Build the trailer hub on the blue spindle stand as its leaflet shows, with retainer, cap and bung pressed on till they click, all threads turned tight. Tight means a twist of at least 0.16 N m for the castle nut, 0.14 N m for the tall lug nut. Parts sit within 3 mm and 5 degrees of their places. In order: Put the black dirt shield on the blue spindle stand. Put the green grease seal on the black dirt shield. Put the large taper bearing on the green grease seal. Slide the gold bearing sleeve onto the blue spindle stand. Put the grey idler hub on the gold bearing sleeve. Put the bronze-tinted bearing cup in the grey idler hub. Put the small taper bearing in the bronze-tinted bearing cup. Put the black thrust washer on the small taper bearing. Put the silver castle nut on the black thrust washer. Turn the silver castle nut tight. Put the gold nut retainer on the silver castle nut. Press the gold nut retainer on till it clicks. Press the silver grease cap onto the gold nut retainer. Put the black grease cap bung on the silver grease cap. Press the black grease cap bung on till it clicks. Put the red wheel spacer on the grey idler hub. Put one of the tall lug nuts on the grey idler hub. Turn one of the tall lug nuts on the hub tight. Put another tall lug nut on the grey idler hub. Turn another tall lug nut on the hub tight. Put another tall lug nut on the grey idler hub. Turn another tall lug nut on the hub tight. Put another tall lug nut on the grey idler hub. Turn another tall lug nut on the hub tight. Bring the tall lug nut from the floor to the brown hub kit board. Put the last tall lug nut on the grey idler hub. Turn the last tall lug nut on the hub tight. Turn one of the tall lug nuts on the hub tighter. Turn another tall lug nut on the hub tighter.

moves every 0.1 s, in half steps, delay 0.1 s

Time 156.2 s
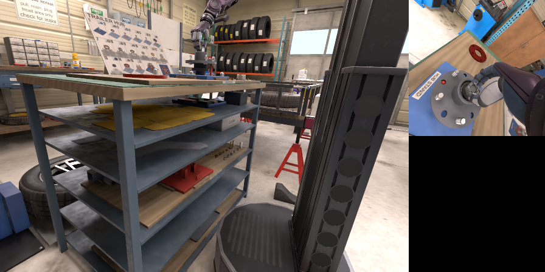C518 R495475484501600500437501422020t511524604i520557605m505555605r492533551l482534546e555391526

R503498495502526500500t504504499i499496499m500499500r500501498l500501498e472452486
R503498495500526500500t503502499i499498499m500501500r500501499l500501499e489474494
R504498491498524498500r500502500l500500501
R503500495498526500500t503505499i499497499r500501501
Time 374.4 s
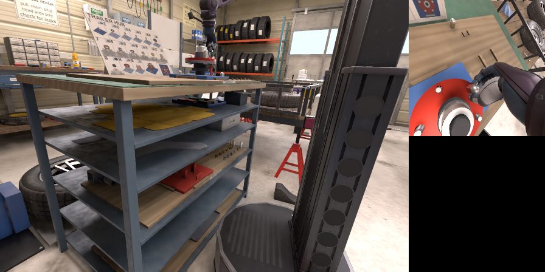C518 R499479497487593465531538587016t511525604i520555604m505553604r492533551l482533546e548395520

R496500501500410498500
R496500499500382500500i500501500e512480513
R495498497500376500500t500497500i500500501m500502500r500500501l501500501
R493498494500376500500t501497501i500501501m500502501r500500502l500500501
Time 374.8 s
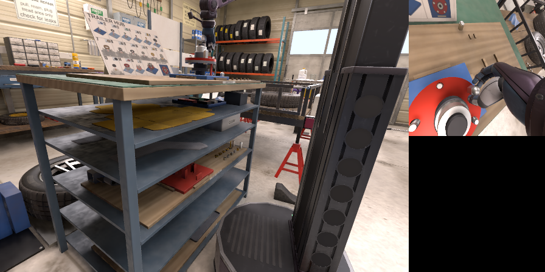C518 R499479498500593463501537593024t512521604i520559604m505558604r492533552l482533547e549394521

R493498494500376500500i500502501m500503501r499500503l500500501e512478511
R495498493500376500500t501501500i500499500m500501501r499501503l500500502e505478507
R497498493500378500500t500506500i500495500m500496500
R500498492500378500500t500506500
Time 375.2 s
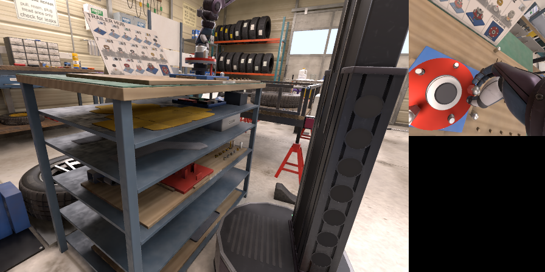C518 R499479498527593475433537564029t512519605i520560605m505560605r492533555l482533549e550390522

R500498492500376500500i500496500m500495500
R500498490500378500500t500502500i500499500m501500500
R501500494500432500500t501507498i499497499m500498499r500500498l500500499
R500500500500518500500t501514495i499494498m500495498l500500498
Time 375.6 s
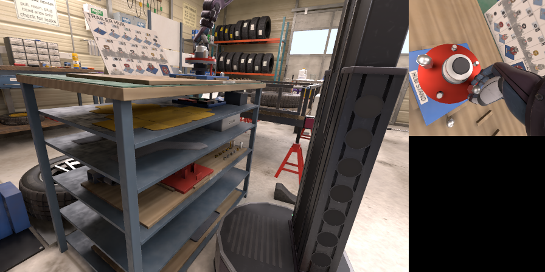C518 R499479497538593502407538497019t513524605i520555605m505556605r491534556l482533550e550387523

R501500504500590500500t501515495i499493498m500494498r500500497
R501498504500618500500t500511497l501500498
R503498507500624500500r500500498l501500498
R505498505500624500500t500512497m499492498r500500498
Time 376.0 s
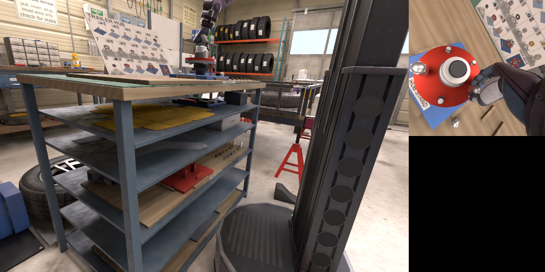C518 R499479497536593489412538528016t513526604i520553605m506556605r491534553l482533548e551390523

R507500506502624500500t501513496r500500498l500500498e495520493
R507500504502624500500t501515495i499494498m499493497r500500498e486510491
R510500502500624500500t500513496i499495499m500494498r500500498l500500498e482506490
R510498500500622500500t500510497i499496499m500496498
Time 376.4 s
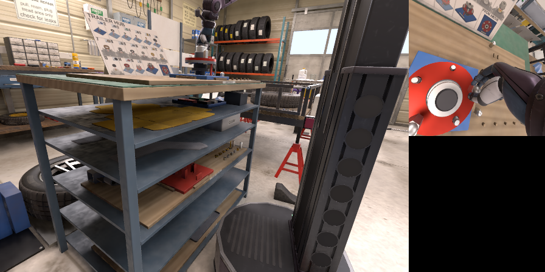C518 R499479497516593467459537583015t513526604i520553605m505555605r492534550l482533545e551393522

R510498500500622500500t500505499i500498500m500498500e482510488
R511498498500622498500t500499500i500500499m500501500r500500501l500500501e472498486
R507498497500596500500t500498500i500503500m500503500e475486491
R503498497500552500500t500497500i500505500m500505500
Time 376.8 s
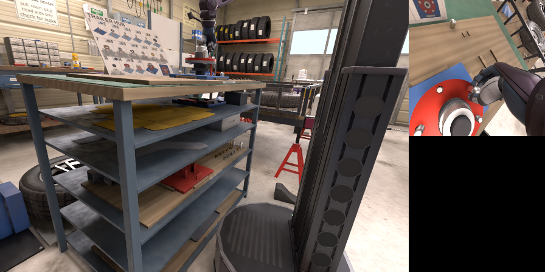C518 R499479498488593465531537588017t513524605i520553605m505555605r492534549l482533544e548395520

R501498496500516500500t500494499i500507500m500505500r500500502l500500501
Ri500505500l501499502
Rt500496500l501499502
R500500498500490500500r500500502l500499502
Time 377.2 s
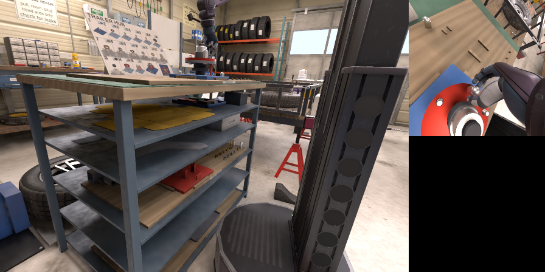C518 R499479498480593469550537578029t513519604i520560605m505560605r492533552l482533546e546393519

R498500498500450500500
R496502499498410500500r500500502l500500502e509486508
R496500499498384502500
R494500499500378502500r500500501
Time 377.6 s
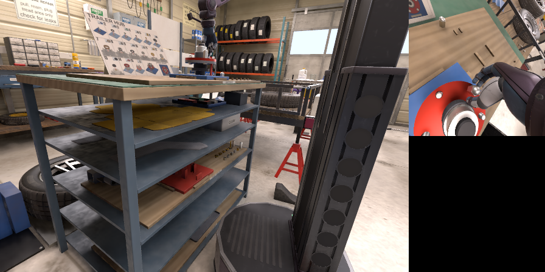C518 R499480498490593464527537589031t512517604i520561605m505561605r492533554l482532548e546392520

R495498495500376502500m501501500r500500501l500500501e510480510
R495498495500376500500
R495498493500378500500
R495498493500378500500t500505500i500496500m500496500
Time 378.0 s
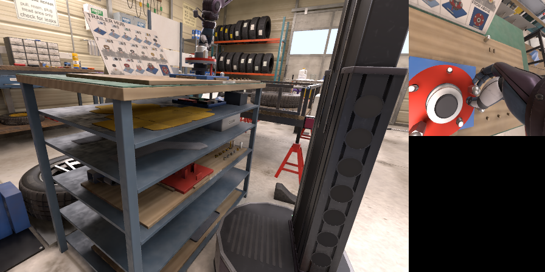C518 R499480498518593467455538581032t512517604i520561605m505561605r492533555l482532550e548389521

R498498491500378500500
R498498491500376500500t500505500m500496500e511496506
R500498492500376502500t500505500i500497500m500496500e509504504
R501500494500396502500t500501499i500501500m500499500e511506504
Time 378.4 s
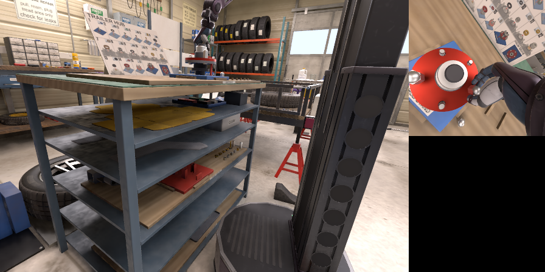C518 R499479497537592490411538524023t513521604i520557605m506558605r492533555l482532550e549387522

R500500498502476502500t500505499i499498500m500498500r500501499l500501499
R500500500502558500500t501512497i499495499m499494498r500500498l501501498
R502498502500608500500t502517495i499492498m499492497r500500497
R503498505500622500500l501500498
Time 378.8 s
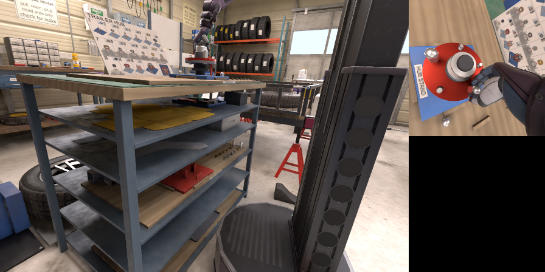C518 R499480497537593500407537501018t512525604i520555605m505555605r492534554l482533549e551389523

R503498505500624500500t502516495i499493499m500491497r500500498l500500498e507522497
R505500505500624500500t501515495r500500498l500500498
R505500503500622500500r500500498l500500498e490512492
R508500502500622498500i499495498r500500498
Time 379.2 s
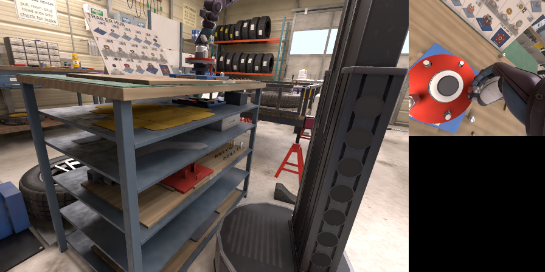C518 R499480497526593472436538567015t513526604i520553605m505555605r492533551l482533546e553393523

R508498500500622498500t500512496i499496498m500494497r500500498l500500498e484508490
R509498498500624498500t500508498i500498499m500496499e486508491
R509498498500624500500t500502499i500499500m500499499r500500501l500500501e480502489
R509498498500602500500t500499500i500501501m500501500l500500501e488508491
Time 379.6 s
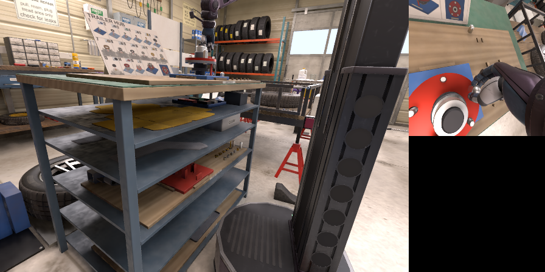C518 R499480498498593463504537593016t513526604i520554605m505555605r492533549l482533544e550395521

R505498497500526500500t500497500i500503500m500503500
R500500498500442500500t500495500i500506500m500506500l500500501
R496500499500390500500t500493500i499507500r500500502
R492498498500376500500i500505500l501499502e510480510
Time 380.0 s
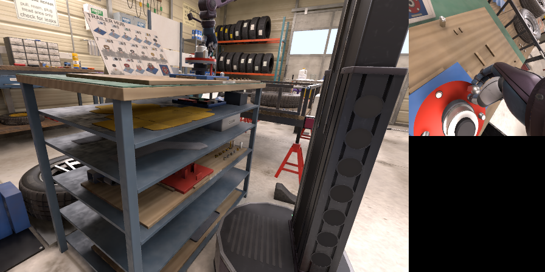C518 R499480498489593464527538589023t513522604i520557605m505558605r492533550l482533545e549396520

R493498496500378500500t500497500i500502500l501499502e508478510
R493498494500376500500r500500502l500499502e508476510
R495500493500378500500e510480510
R495498493500376502500t499505500i500495500m500496500r500501503l500501502
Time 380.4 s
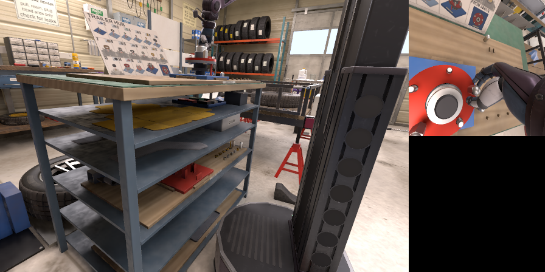C518 R499480498518593467456538581032t513517604i520562605m505562605r492533553l482532548e550392522

R498498491500378502500l500501502e497478503
R500498492500378500500i500495500m500496500
R500498492500378500500t500504500i500496500m500496500e494482501
R500498492500398500500t501500500i500499500m500500501e496498499
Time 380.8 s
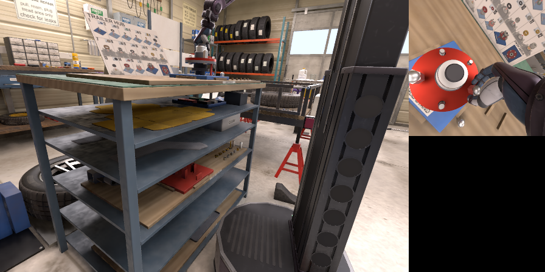C518 R499480497536593490410538524023t512521604i520557605m505558605r492534555l482533550e550388523

R501498496500474500500t501505499i500498499m500498499r500500499l500500499
R502498502500556500500t501512497i499494498m500494498r500500497l500500498
R503500505500608500500t501517495i499492498m500491497l501500498
R503500505502622500500t501514496m500493498r499500498l501500498
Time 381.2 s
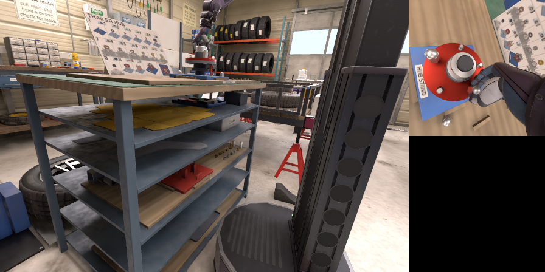C518 R499480497538593499407538501018t513525604i520554605m505555605r492534554l482533549e551389523

R503500505502624500500t501514495i499493498m500492497r499500498l501500498e505522497
R505500505500624500500r500500498l500500498
R505500503500622500500r500500498l500500498e491516492
R508498502500624500500r500500498l500500498e486510491
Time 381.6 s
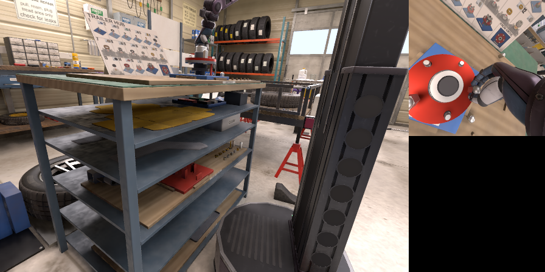C518 R499480497526593473436538567016t513526604i520553604m505555605r492534551l482533547e552393522

R508498500500622500500e484508490
R509498498500624500500t501510497i499496499m499495498e486514489
R509498498498624500500t500503500i500499500m500498500e480508488
R509498496498612498500t500499500i500501500m500501500r500500501l500500501e476496489
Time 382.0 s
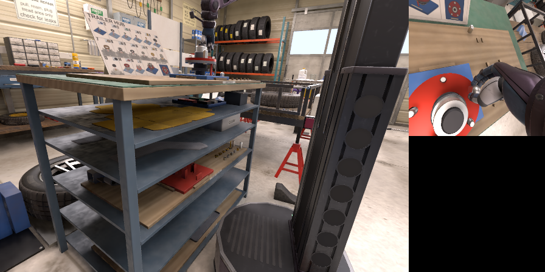C518 R499480498498593463504537593016t513526604i520553604m505555605r492534550l482533545e550395521

R507498495500572498500t500497500i500503500m500504500e483488494
R505498497500532500500t500496500i500505500m500505500
R501498496500506500500
Rt500497500r500500501l500500501
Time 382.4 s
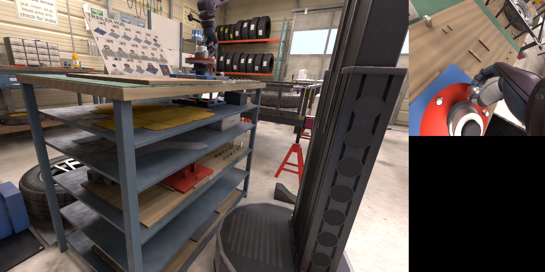C518 R500480498480593468550538578023t513522604i520556605m505558605r492534551l482533546e547394519

Rt500497500i500502500m500501500r500500502
R498500498500472500500i500502500r500501503l501499502
R496502499502430500500t500498500m500501500l501499502
R496502501502394500500i500502500r500500502l500500501
